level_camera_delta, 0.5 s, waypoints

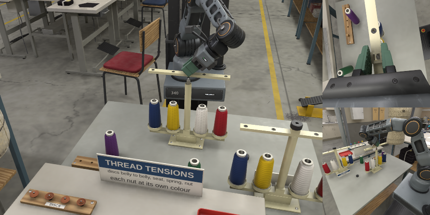R 87 458 980, -69 71 16, 23 0 97, 22. Camera 1566, -1 53 85, 100 2 0

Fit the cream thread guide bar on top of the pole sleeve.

R500530500500500500490
